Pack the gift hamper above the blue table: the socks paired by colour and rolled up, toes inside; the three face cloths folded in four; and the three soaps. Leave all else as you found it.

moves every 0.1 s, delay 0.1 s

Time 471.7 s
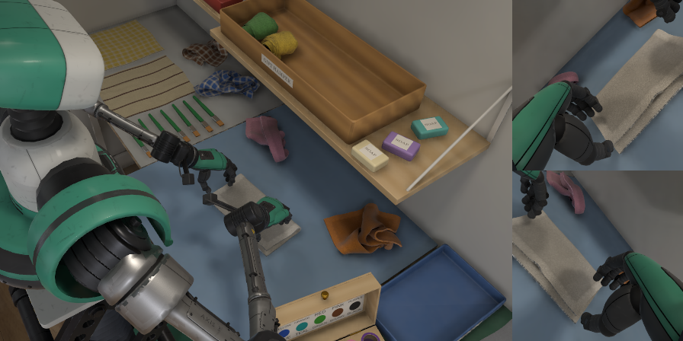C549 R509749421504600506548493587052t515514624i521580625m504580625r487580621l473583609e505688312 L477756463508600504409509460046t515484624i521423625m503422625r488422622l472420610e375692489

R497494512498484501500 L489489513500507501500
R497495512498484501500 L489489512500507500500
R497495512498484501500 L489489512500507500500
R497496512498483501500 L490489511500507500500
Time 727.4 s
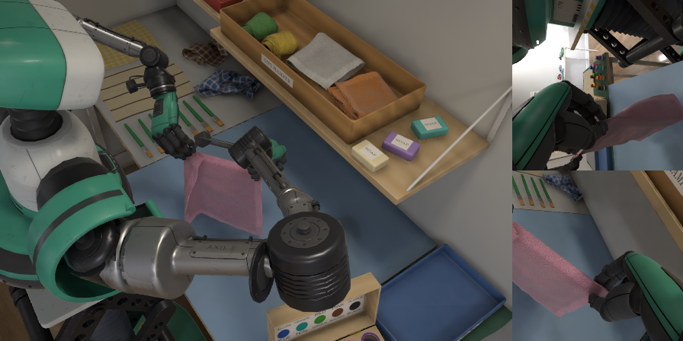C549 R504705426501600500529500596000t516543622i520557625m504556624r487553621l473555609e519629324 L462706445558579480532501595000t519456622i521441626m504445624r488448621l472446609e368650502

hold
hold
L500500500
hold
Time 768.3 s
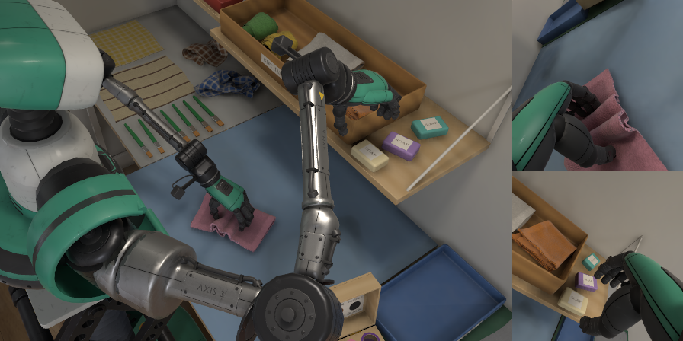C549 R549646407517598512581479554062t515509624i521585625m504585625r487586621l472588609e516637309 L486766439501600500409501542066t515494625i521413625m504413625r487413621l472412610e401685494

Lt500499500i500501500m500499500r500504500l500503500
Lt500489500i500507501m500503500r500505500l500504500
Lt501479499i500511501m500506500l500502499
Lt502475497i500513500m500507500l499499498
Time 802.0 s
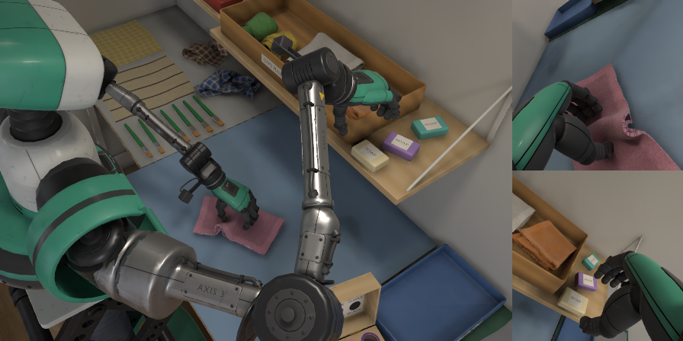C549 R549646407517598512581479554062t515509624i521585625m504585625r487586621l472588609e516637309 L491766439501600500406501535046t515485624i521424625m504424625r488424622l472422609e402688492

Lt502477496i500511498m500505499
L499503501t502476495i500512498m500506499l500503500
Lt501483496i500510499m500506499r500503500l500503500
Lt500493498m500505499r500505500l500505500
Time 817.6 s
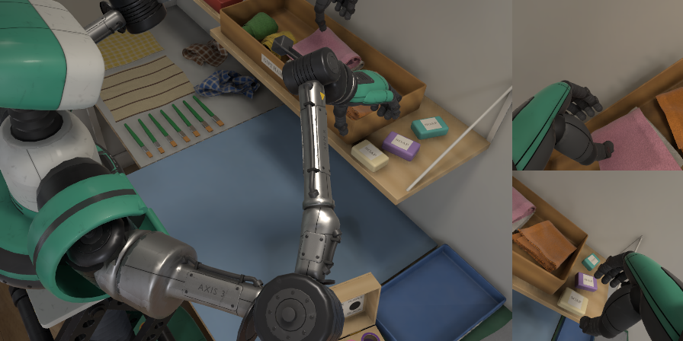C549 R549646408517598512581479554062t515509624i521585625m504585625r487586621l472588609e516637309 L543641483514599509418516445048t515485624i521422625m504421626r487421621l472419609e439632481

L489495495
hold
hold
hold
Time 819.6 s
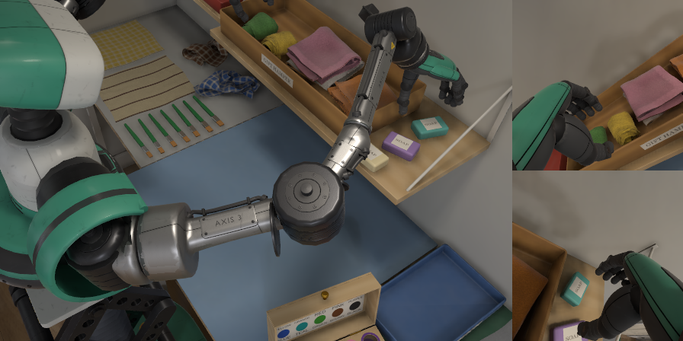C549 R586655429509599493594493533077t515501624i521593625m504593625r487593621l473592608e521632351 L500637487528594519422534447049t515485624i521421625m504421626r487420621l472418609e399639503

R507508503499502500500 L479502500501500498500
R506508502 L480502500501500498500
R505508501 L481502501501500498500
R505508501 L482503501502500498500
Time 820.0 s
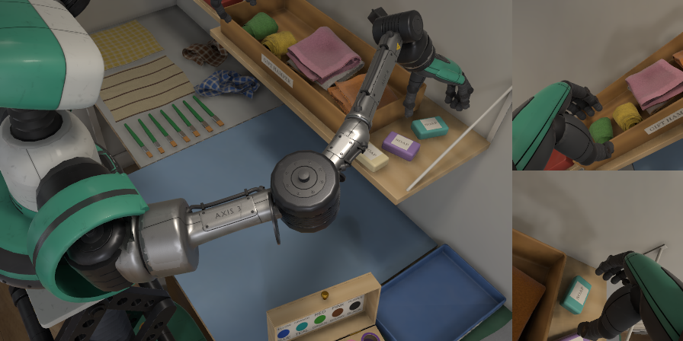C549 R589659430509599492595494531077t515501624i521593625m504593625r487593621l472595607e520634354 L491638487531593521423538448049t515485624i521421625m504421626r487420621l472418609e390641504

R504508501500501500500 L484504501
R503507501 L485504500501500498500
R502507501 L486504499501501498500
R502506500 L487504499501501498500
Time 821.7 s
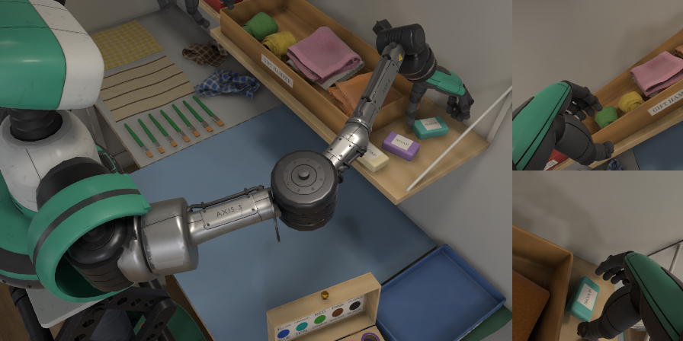C549 R592666431508599491596494527077t515501624i521593625m504593625r487593621l472595607e520637358 L481641487536590524425543450049t515485624i521421625m504421626r487420621l472418609e378643504

R500508500
R500508500
R500507500
R500505500
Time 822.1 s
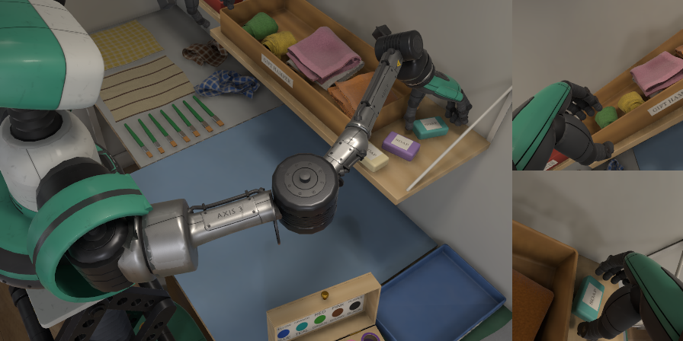C549 R592669432508599492596495527077t515501624i521593625m504593625r487593621l472595607e520638357 L481640487536590524425543450049t515485624i521421625m504421626r487420621l472418609e378643504

hold
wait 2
Rt500502500r500497500l500497501
Rt501507501i500497500m500499500
Rt500503500i500498500m500498500l500499500
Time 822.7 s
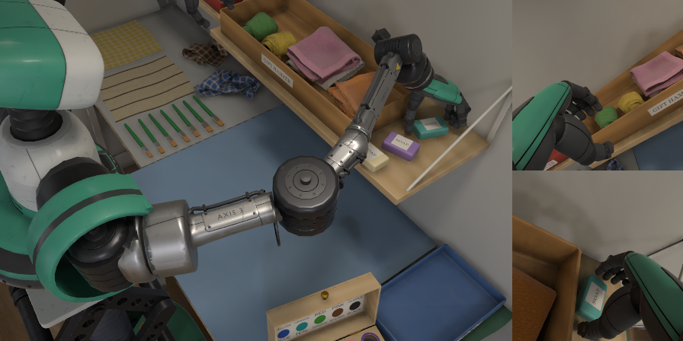C549 R592671432508599492596495527074t515503624i521592625m504593625r487591621l472592608e521639357 L481640487536590524425543450049t515485624i521421625m504421626r487420621l472418609e378643504

Rt500503500m500499500l500500501
Rt500507500i500497500m500497500r500497500l500498501
Rt500501500i500496500m500496500l500497501
Rt500503500i500497500m500498500
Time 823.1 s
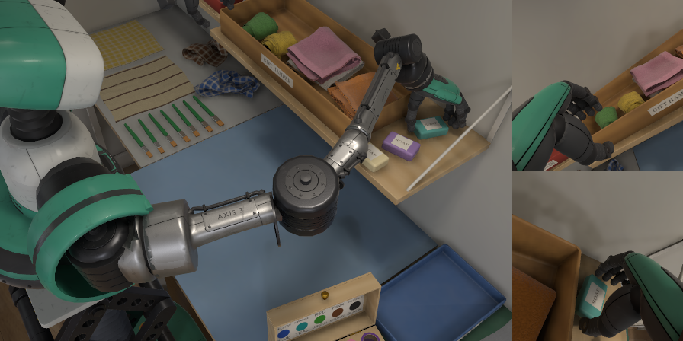C549 R592671432508599492596495527066t515509625i521589625m504589625r487588621l473590609e521639357 L481640487536590524425543450049t515485624i521421625m504421626r487420621l472418609e378643504

Rt500508500i500495500m500497500r500496500l500496500
Rt501514499i499493500m500497499
hold
Rt501513499i500491500m500495500r500497500l500498500
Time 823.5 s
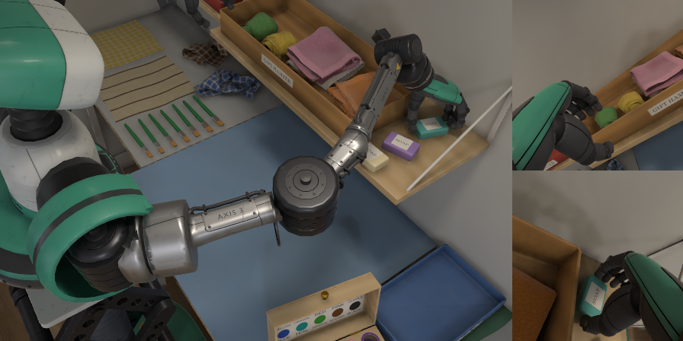C549 R592671432508599492596495527062t515511625i521588625m504588625r487585621l473586609e521639357 L481640487536590524425543450049t515485624i521421625m504421626r487420621l472418609e378643504

Rt500513499i500490500m500494500r500497500l500497500
hold
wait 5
R499498499
R499494499
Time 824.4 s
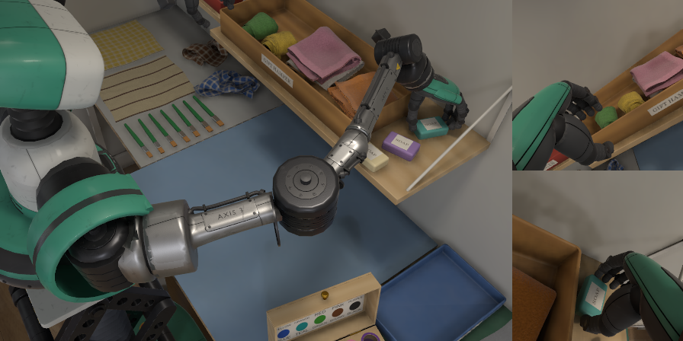C549 R592671431508599492596495527062t515511625i521587625m504588625r487582621l473583609e521639357 L481641487536590524425543450049t515485624i521421625m504421626r487420621l472418609e378643504

R499489499
R499485500499501500500
R499483500
R498481499499499500500
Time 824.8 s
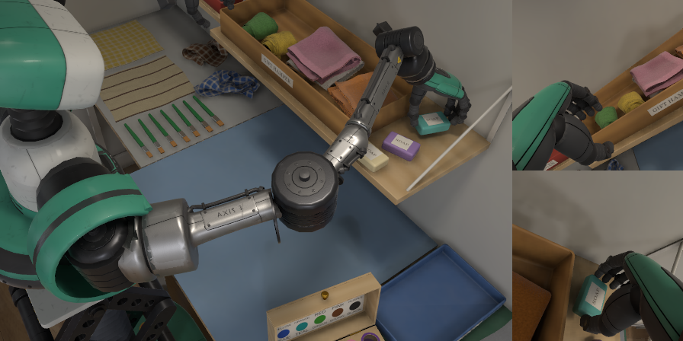C549 R592665431508599491596495526062t515511625i521587625m504588625r487582621l473583609e520636358 L481640487536590524425543450049t515485624i521421625m504421626r487420621l472418609e378643504

R496478499500498500500
R495474500500497500500
R494475501500497500500e496485501
R492477503500497500500e496487501
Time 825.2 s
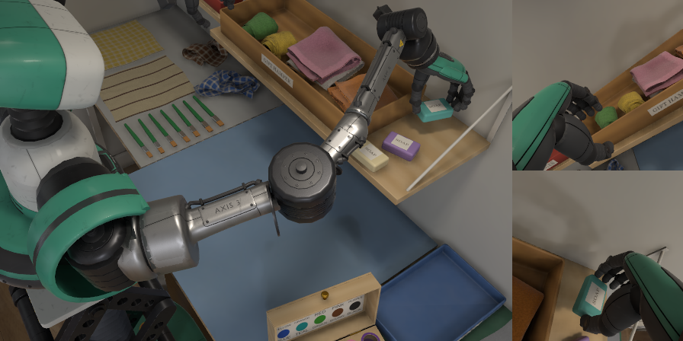C549 R590656431508599491595495530062t515511625i521587625m504588625r487582621l473583609e519632359 L481641487536590524425543450049t515485624i521421625m504421626r487420621l472418609e378643504

R489482506500497500500
R486486510500496500500
R483490515500495500500
R479492520500494500500
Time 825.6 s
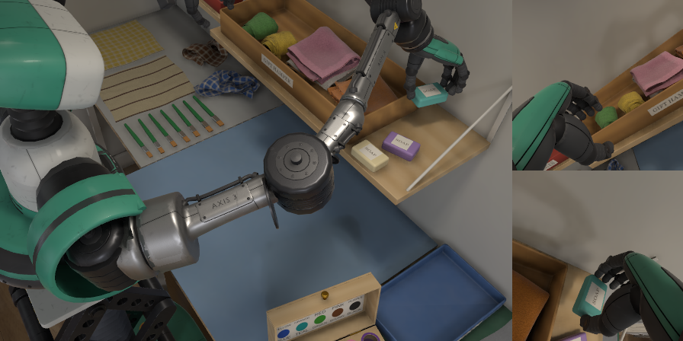C549 R586650434508599492594495534062t515511625i521587625m504588625r487582621l473583609e518629359 L481640487536590524425543450049t515485624i521421625m504421626r487420621l472418609e378643504

R477494522500494500500
R477497522500495500500
R478499523500496500500
R478502524500496500500
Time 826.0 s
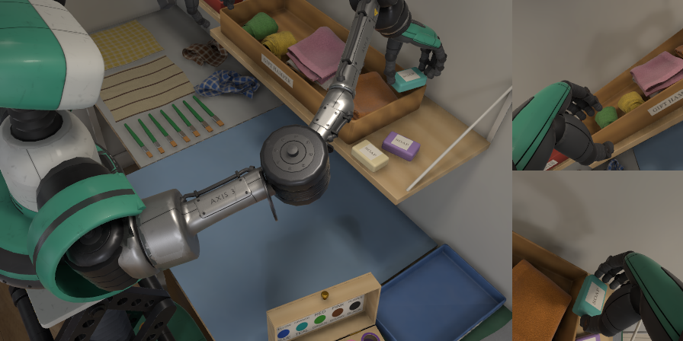C549 R575648445509599492591495542062t515511625i521587625m504588625r487582621l473583609e516628364 L481640487536590524425543450049t515485624i521421625m504421626r487420621l472418609e378643504

R478504524500497500500e495499513
R479505523500497500500e494498510
R481505520500496500500
R484506517500497500500
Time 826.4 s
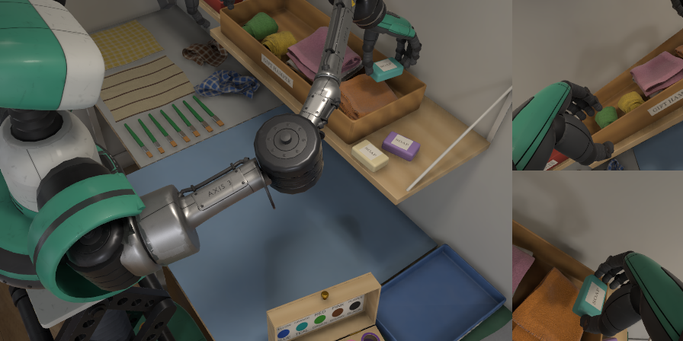C549 R567650454510599493589495546062t515511625i521587625m504588625r487582621l473583609e515628368 L481641487536590524425543450049t515485624i521421625m504421626r487420621l472418609e378643504

R488507514500498500500
R491509510
R493512507500499500500
R494514506
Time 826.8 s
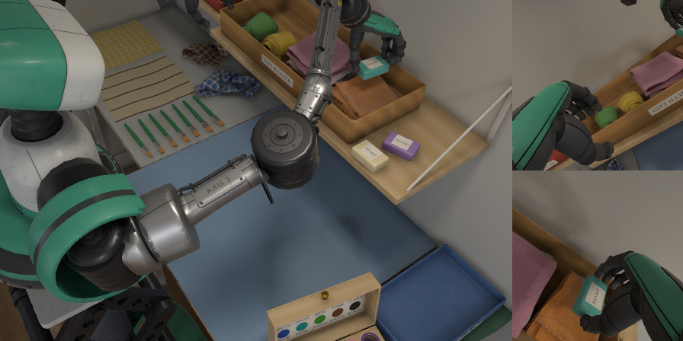C549 R562653459510599493587495548062t515511625i521587625m504588625r487582621l473583609e513629371 L481640487536590524425543450049t515485624i521421625m504421626r487420621l472418609e378643504

R496517505
R497518504
R498515503
R499511501
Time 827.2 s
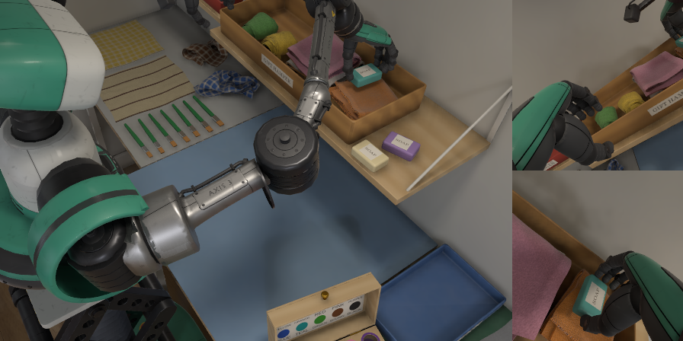C549 R561661461510599493587495549062t515511625i521587625m504588625r487582621l473583609e514633371 L481641487536590524425543450049t515485624i521421625m504421626r487420621l472418609e378643504

R500505500
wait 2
R499500500
hold
R500501500
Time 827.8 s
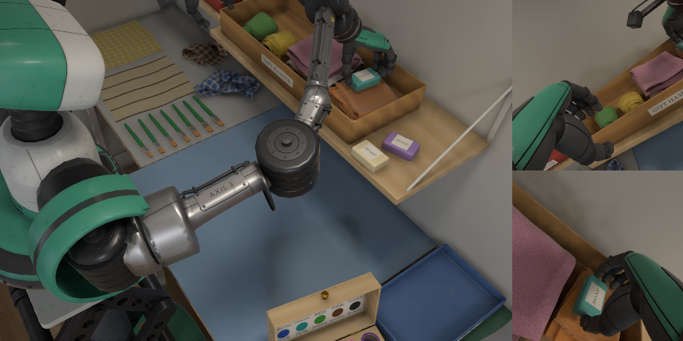C549 R561663461510599493587495549062t515511625i521587625m504588625r487582621l473583609e515634371 L481640487536590524425543450049t515485624i521421625m504421626r487420621l472418609e378643504

R500503500
R500504500
R499504500
R499504500501500500500
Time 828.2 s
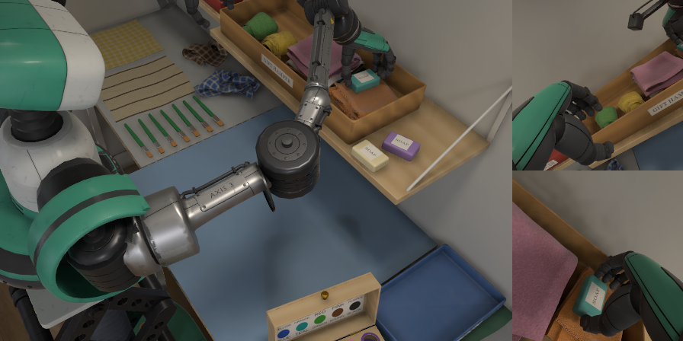C549 R561664461510599493587495549062t515511625i521587625m504588625r487582621l473583609e515635371 L481641487536590524425543450049t515485624i521421625m504421626r487420621l472418609e378643504

R500505500
R500505499
R500498500
R500497500
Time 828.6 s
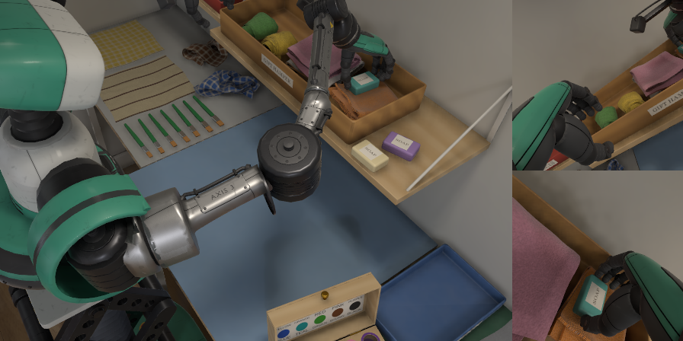C549 R561665461510599494587494549062t515511625i521587625m503588625r487582621l473583609e515635370 L481640487536590524425543450049t515485624i521421625m504421626r487420621l472418609e378643504

hold
hold
hold
hold
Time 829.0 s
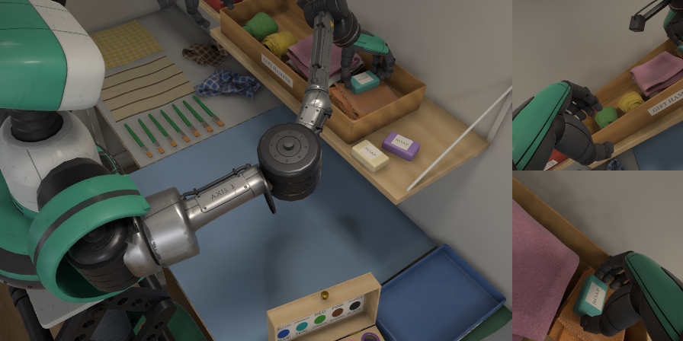C549 R561665461510599494587494549062t515511625i521587625m503588625r487582621l473583609e515635370 L481641487536590524425543450049t515485624i521421625m504421626r487420621l472418609e378643504

Rt501509499i500494500m500497500
Rt500502500i500499500m500499500
Rt500499500i500501500m500501500r500501500l500501500
Rt500499500i500501500m500502500r500502500l500502500
Rt500498500i500502500m500502500r500503500l500503500
hold
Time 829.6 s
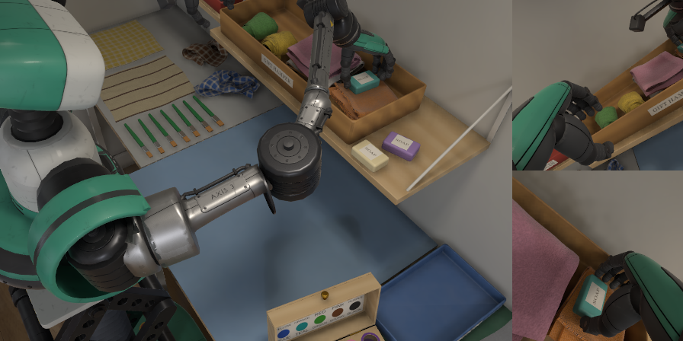C549 R561665461510599494587494549065t514509625i521589625m503590625r487583621l473585609e515635370 L481640487536590524425543450049t515485624i521421625m504421626r487420621l472418609e378643504

Rt500496500i500504500m500503500r500504500l500503500
Rt500494500m500503500r500507500l500507499
Ri500501500
Ri500499500m501499500r500504500
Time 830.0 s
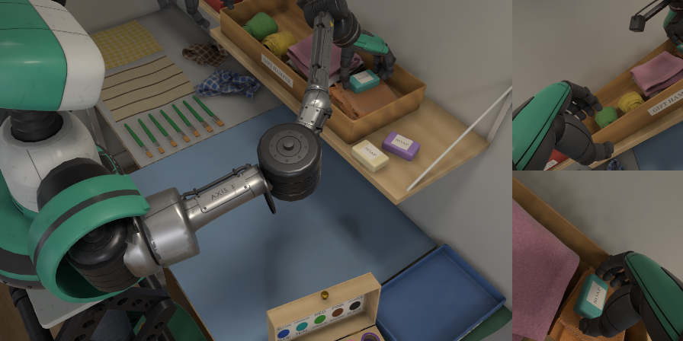C549 R561665461510599494587494549074t514504625i521593625m503593625r487589621l473592608e515635370 L481640487536590524425543450049t515485624i521421625m504421626r487420621l472418609e378643504

hold
Ri500499500
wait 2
R500498500
R500495500t501499500i500501500m500501500r500501500l500501500
R500490500
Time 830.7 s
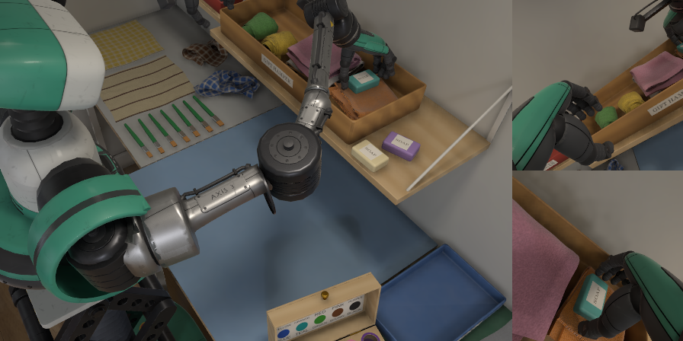C549 R561664461510599494587494549074t514502625i521592625m504592625r487592621l473593608e515635371 L481640487536590524425543450049t515485624i521421625m504421626r487420621l472418609e378643504

R500487500500500501500t500498500i500502500m500502500r500502500l500502499
R499486500i500501500
R499485499499499500500t500500499i500499500m500499500r501500500l499501500
R501482494499498500500t500501500i500499500m500499500r500499500
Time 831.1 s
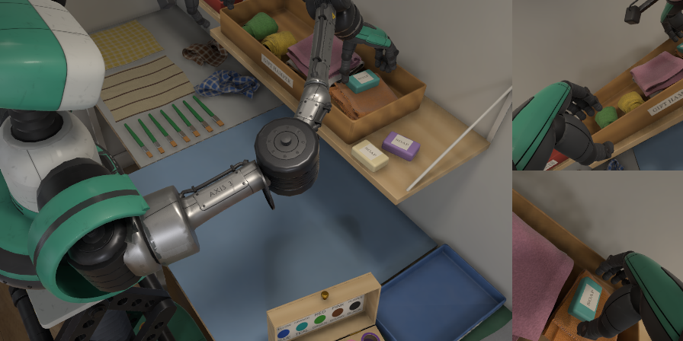C549 R560659462509599494587495549078t515501625i521593625m504593625r487594621l473593608e514633372 L481640487536590524425543450049t515485624i521421625m504421626r487420621l472418609e378643504

R503481488500496500500t500502500i500498500m500498500r500498500l499500500
R504484482500495500500
R505487478500494500500t500503500i500497500m500498500r500497500l500498501
R506491475500493500500t500504500m500499500
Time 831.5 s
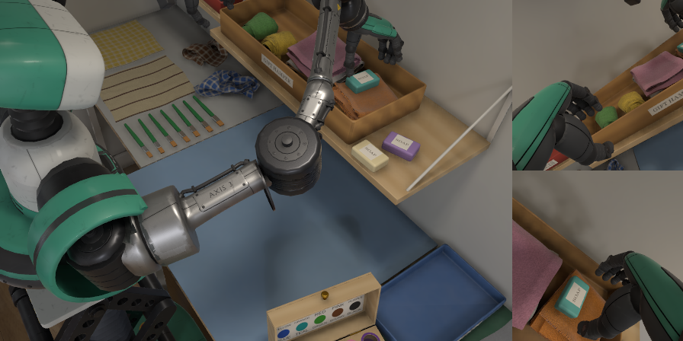C549 R562652456510599494584495554074t515502624i521591625m504591625r487592621l472593608e516631365 L481641488536590524425543450049t515485624i521421625m504421626r487420621l472418609e378643504

R507495473500493500500t500509500i500496500m500498499r500497500l500497501
R508497472500492501500t500501500i500499500m499500500e509503470
R509498471500492501500t500505500i500496500m500498500r500497500l500497501e507502469
R509499470500492500500t500499500i500498500m500498500
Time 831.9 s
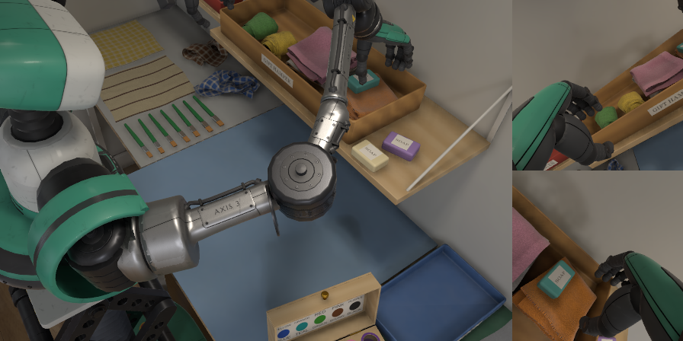C549 R565650446510599495579495562065t515509624i521588625m504590625r488589621l472590609e519632356 L481640487536590524425543450049t515485624i521421625m504421626r487420621l472418609e378643504

R509500470500493500500t500502500m500499500r500497500l500498500
R509500471500492500500t500507500i500496500m500498500
R509504472500492501500t500501500i500498500m500495500r500497500l500498500
R508508472499492501500t500503500i500498500m500498500r500498500l500499500
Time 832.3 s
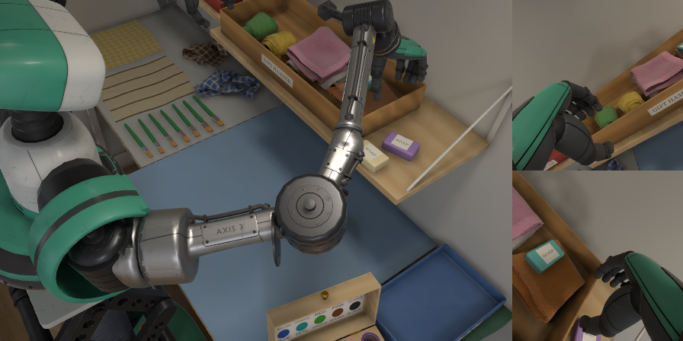C549 R569650433511599496570495571058t515513624i521584625m504587625r488585621l473587609e522635340 L481640487536590524425543450049t515485624i521421625m504421626r487420621l472418609e378644504

R508510473500492500500t500498500i500499500m500499500r500498500l500498500
R506513478500492500500t500501500
R505513484500493501500t500499500m500497500
R502513492
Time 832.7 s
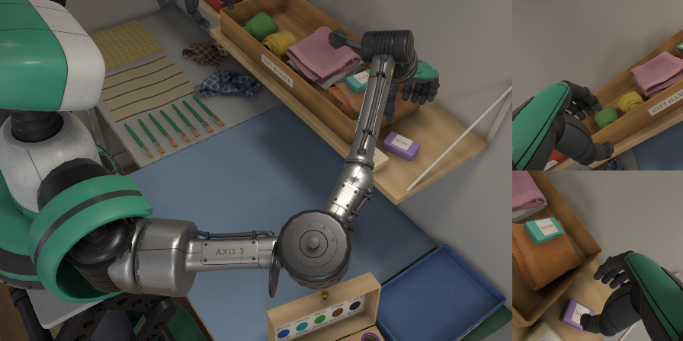C549 R572655422511599498561495579057t515512624i521583625m504585625r488583621l473585609e522640331 L481640487536590524425543450049t515485624i521421625m504421626r487420621l472418609e378644504

R501514496
R500515499
R501515498e499502493
R501513499e499502495
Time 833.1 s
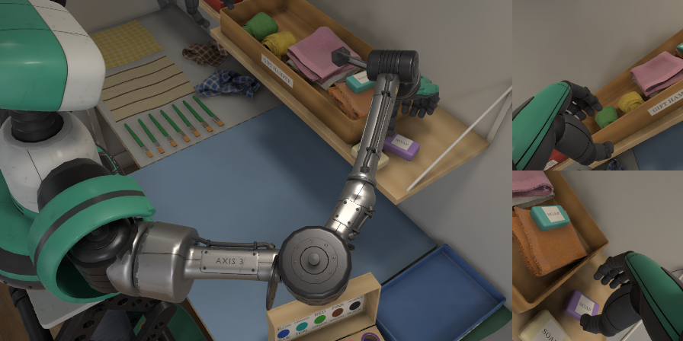C549 R573660421511599498560495580056t515512624i521582625m504583625r488583621l473585609e522642329 L481641487536590524425543450049t515485624i521421625m504421626r487420621l472418609e378644504

R500509499
R499506500500499500500
hold
hold
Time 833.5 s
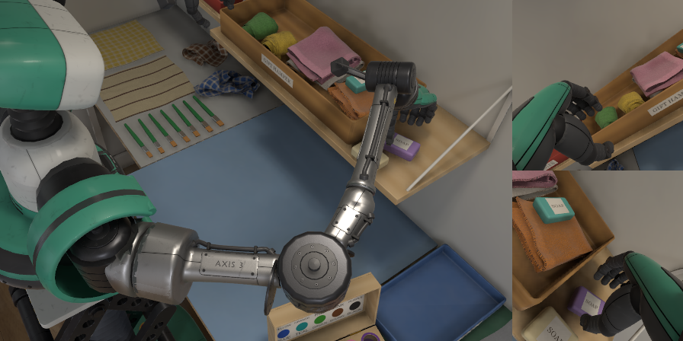C549 R573664420511599498559495581056t515512624i521582625m504582625r488583621l473585609e522643327 L481640487536590524425543450049t515485624i521421625m504421626r487420621l472418609e378643504

hold
R500501499i500499500m500499500r500499500
R499502499500501499500t500501500m500500501l500499500
R498505498t500505500i500497500m500499500
R498506499500501500500t500501500i500499500
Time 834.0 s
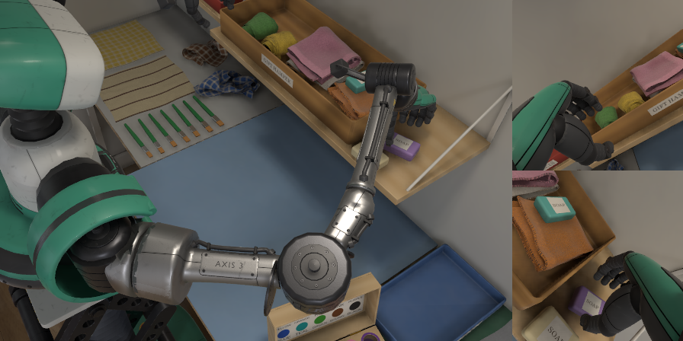C549 R573665420512599498560495580055t515512624i521582625m504582626r488582621l473584609e522643326 L481640487536590524425543450049t515485624i521421625m504421626r487420621l472418609e378643504

R498507499500501500500t500499500
R499507500t500498500r500499500
R500507500
R500507500
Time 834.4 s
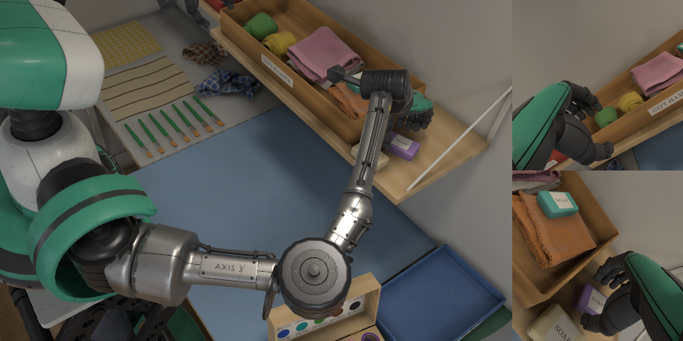C549 R572668420512599498560495580053t515513624i521581625m504581625r488582621l473584609e522645326 L481640487536590524425543450049t515485624i521421625m504421626r487420621l472418609e378643504

R500506500
R500505500
hold
hold
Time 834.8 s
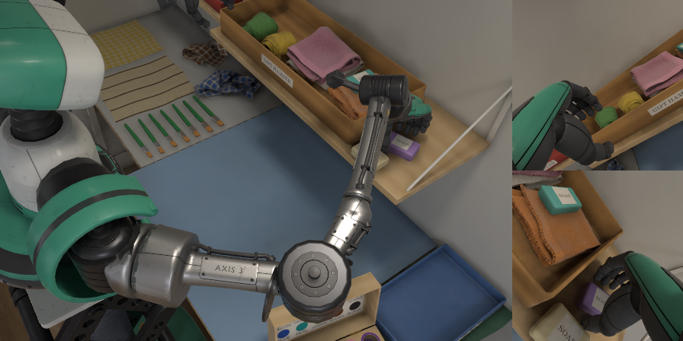C549 R572671420512599498560495580054t515513624i521581625m504581625r488582621l473584609e522646325 L481640487536590524425543450049t515485624i521421625m504421626r487420621l472418609e378643504

hold
Rt500501500i500499500r500497500l500497500
Rt500506500i500497500m500499500
Rt500502500i500498500m500498500r500498500l500499500
Rt500503500i500498500l500499500
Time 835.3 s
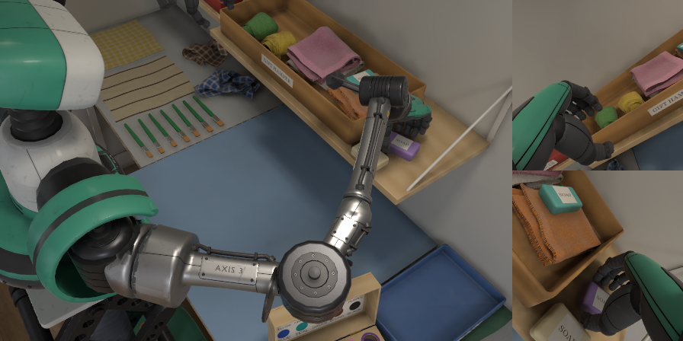C549 R572671420512599498560495580049t515516625i521579625m504581625r488579621l473581609e522646325 L481640487536590524425543450049t515485624i521421625m504421626r487420621l472418609e378643504

Rt500507499i500496500m500497500r500497500l500497500
Rt500502500i500497500m500496500
Rt500503500i500497500m500498500
Rt500508499i500495500m500497500
Rt501514498i500492499m500496500r500497500l500497500
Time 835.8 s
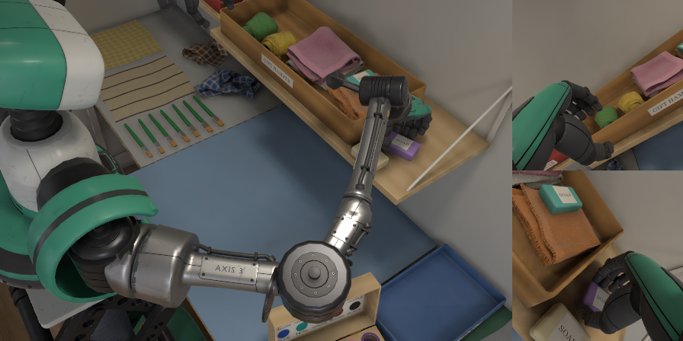C549 R572671420512599498560495580042t515519624i521576625m504577625r488576621l473578609e522646325 L481640487536590524425543450049t515485624i521421625m504421626r487420621l472418609e378643504

Rm500496499r500494500l500494500
Rt501513497i500490498m500495499r500493500l500493500
Rt501513497m500495499r500498500
Rt500514497r500498500
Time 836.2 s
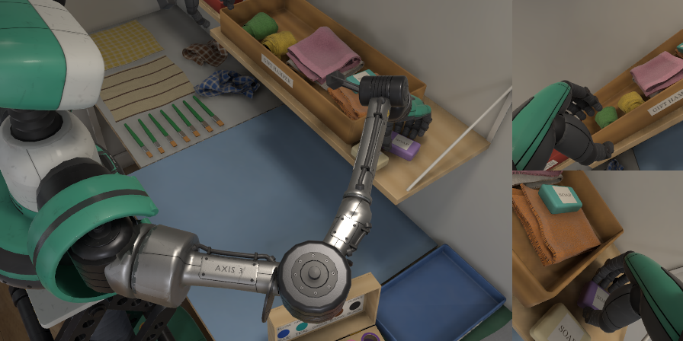C549 R572671420512599498560495580038t516522624i521574625m504575625r488573622l473572609e522646325 L481640487536590524425543450049t515485624i521421625m504421626r487420621l472418609e378643504

hold
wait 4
R500497499
R500494499
R500489500
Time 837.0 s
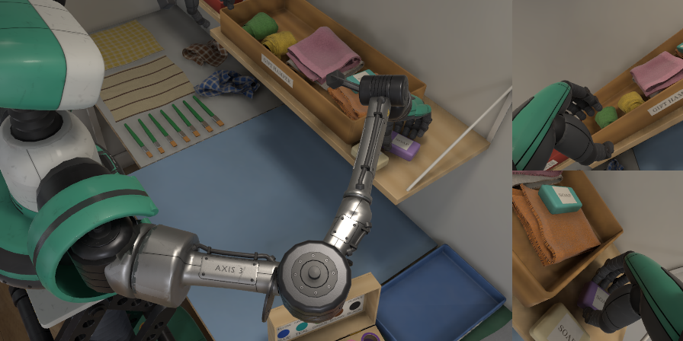C549 R572670420512599498560495580038t515522624i521574625m504575625r488572622l473571609e522645325 L481641487536590524425543450049t515485624i521421625m504421626r487420621l472418609e378643504

R500486500
R500482500
R500480500500500501500
R499476502500501501500
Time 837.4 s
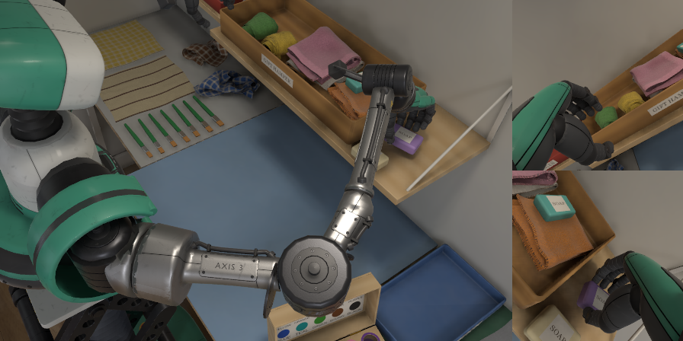C549 R573663420511599498560495580038t515522624i521574625m504575625r488572622l473571609e522643327 L481640487536590524425543450049t515485624i521421625m504421626r487420621l472418609e378643504

R499474503500503500500
R500473505500503499500
R500475508500503500500e499486512
R500481512500505500500
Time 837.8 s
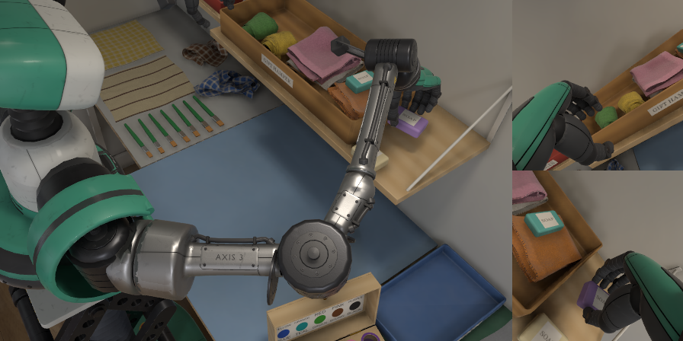C549 R572654421511599497563495577038t515522624i521574625m504575625r488572622l473571609e522640330 L481640487536590524425543450049t515485624i521421625m504421626r487420621l472418609e378643504

R500487517500507499500
R498492525500509499500
R497493532500509500500
R496496535500509500500
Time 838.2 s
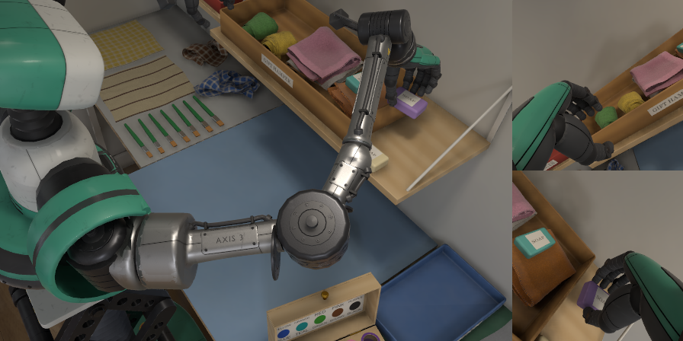C549 R572648430511599496571495570038t515522624i521574625m504575625r488572622l473571609e522635339 L481640487536590524425543450049t515485624i521421625m504421626r487420621l472418609e378643504

R496497534500509499500
R497500534500509499500
R497504533500509500500
R498507528500510500500
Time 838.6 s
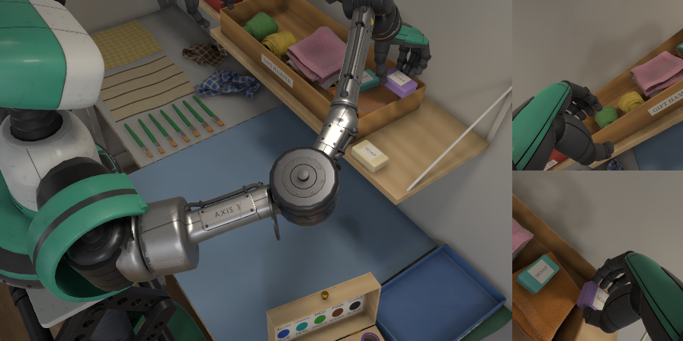C549 R570649446510599494581496559038t515522624i521574625m504575625r488572622l473571609e519631359 L481640487536590524425543450049t515485624i521421625m504421626r487420621l472418609e378643504

R498508522501509499500
R500509513501506499500
R501511505
R502513501e501502498
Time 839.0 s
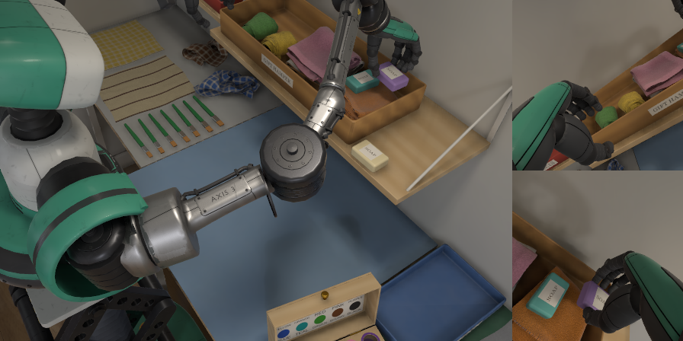C549 R570653453509599494586495551038t515522624i521574625m504575625r488572622l473571609e516632366 L481641488536590524425543450049t515485624i521421625m504421626r487420621l472418609e378643504

R501514500
R501514500t500514497i499491499r500498499
R500515500
R500514500
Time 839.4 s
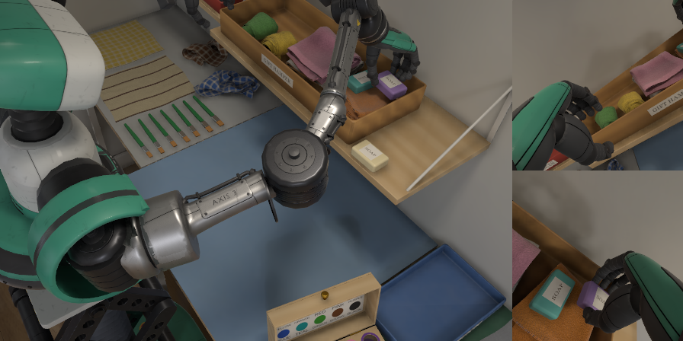C549 R570658453510599494586495551038t515522624i521574626m504575625r488571621l473571609e517633365 L481640487536590524425543450049t515485624i521421625m504421626r487420621l472418609e378643504

R500510500
R500506500
hold
hold
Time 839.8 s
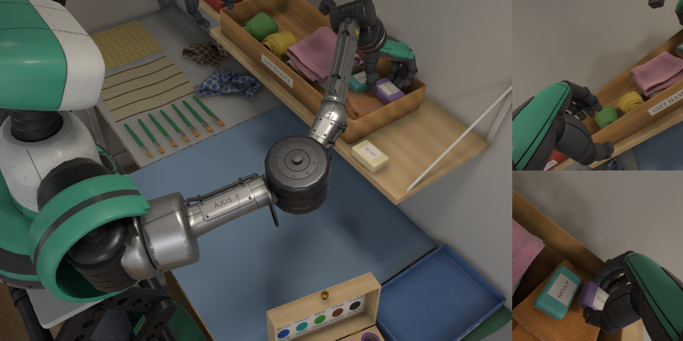C549 R571662453510599494586495551038t515522624i521574626m504575625r487571621l473571609e518635364 L481640487536590524425543450049t515485624i521421625m504421626r487420621l472418609e378643504

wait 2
R499501500
R499503500
R500504500
R500503500
R500503500499500500500
